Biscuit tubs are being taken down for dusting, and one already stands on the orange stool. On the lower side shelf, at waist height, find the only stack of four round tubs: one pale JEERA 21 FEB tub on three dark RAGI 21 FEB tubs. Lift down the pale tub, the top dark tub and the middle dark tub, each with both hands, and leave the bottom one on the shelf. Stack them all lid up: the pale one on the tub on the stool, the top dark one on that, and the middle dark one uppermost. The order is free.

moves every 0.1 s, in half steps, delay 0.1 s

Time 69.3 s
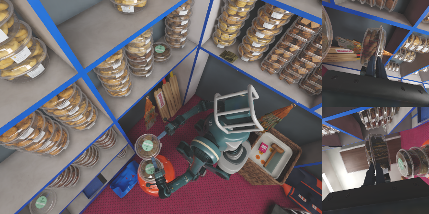C563 R495774325425500434501600499006e592798407 L488774294463499593500400499006e562815276

R499542429502484502500 L518540432500486500500
R499534431502484502500 L518534434500486500500
R500530433504484501500 L518528436500486500500
R500524437504484501500 L517522443500486500500
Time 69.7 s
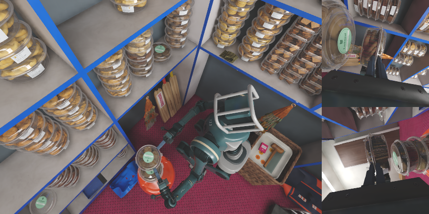C563 R495783310433500426501600499006e585793404 L491784278453500588500400499006e569815274

R500520445502486502500 L517516451500488502500
R500512460502490502500 L515510463500490502500
R500506474502492502500 L511504478500494500500
R498502486 L505500491
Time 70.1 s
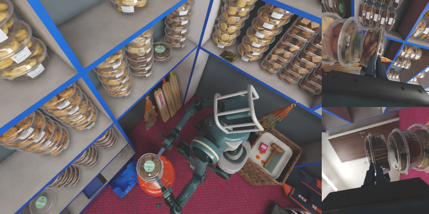C563 R495788298441500419501600499006e575782401 L494789267445499583500400499006e573814273

hold
L500496502500500502500
hold
hold
R496508501 L499506504
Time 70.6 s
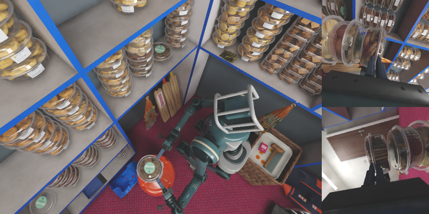C563 R495788297443500418501600499006e573779400 L495789265443500582500400499006e574814272

R494518503 L497516505
R494520503 L496520503
R496518501 L498518502
R498514500 L500512500
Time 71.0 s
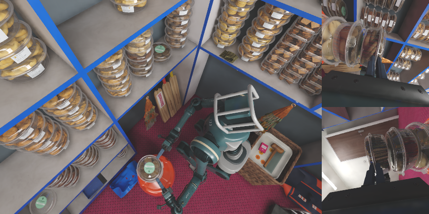C563 R495792297443500418501600499006e573778400 L494792265443499582500400499006e574814274

R498510500 L500508500
R498508500 L500506500
R498504502502500502518 L500504502500500500518
R498502502
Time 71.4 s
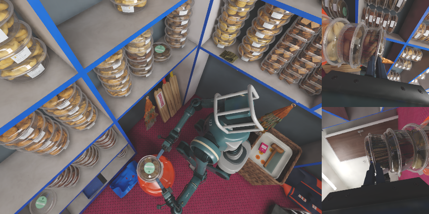C563 R495794297443500418501600499006e573778399 L494795265443499582500400499006e574814274

hold
hold
R500500500
hold
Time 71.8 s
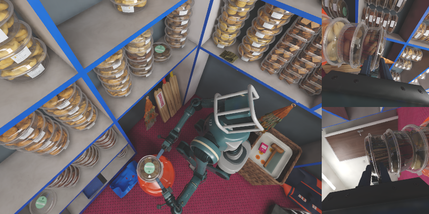C563 R495795297443500418500600500024e572777399 L494795265443499582500400499024e574814274

hold
R503500506 L503500493
R510498515 L508498489
R518496528 L517494479
R525492541500500500513 L524490470500502500513e525484468
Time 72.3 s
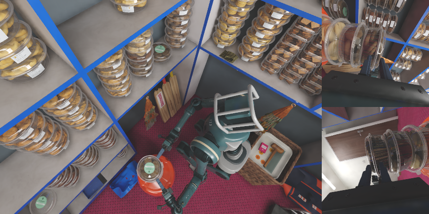C563 R496794298443500418500600500024e573778401 L495795264443499582500400499024e574814274

R528482552 L529480463e528480461
R530474560500500500522 L534468460500500500523
R522464561 L535454464
R513456559500500500518 L534444470500500500518
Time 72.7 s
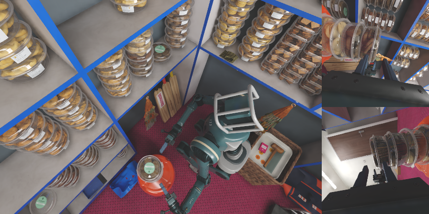C563 R501791310442501418500600500045e580781413 L501791256444499583500400499045e579811267

R505456546 L528446482
R499460533500500500517 L521452489500500500517
R497472521 L513466494
R498484512 L508480497
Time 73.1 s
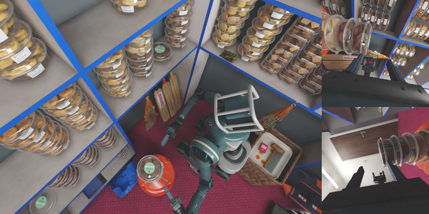C563 R503782320442501418501600501072e582775424 L508779251443500582500400500072e582807261

L502492498
hold
L500500500
R500500500
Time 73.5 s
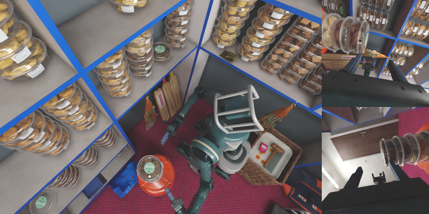C563 R503780322442501418501600501076e582773425 L509776251443500582500400500076e582806260

hold
hold
hold
hold
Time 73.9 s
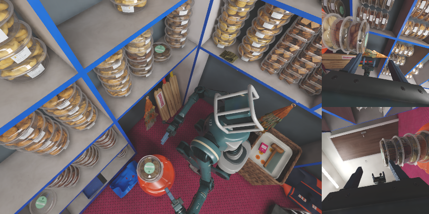C563 R503780322442501418501600501076e582773425 L509776251443500583500400500076e582806260

hold
hold
hold
hold
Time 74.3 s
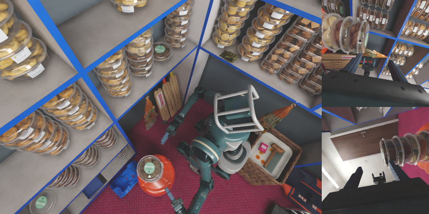C563 R503780322442501418500600501076e582773425 L509776251443500583500400500076e582806260

done
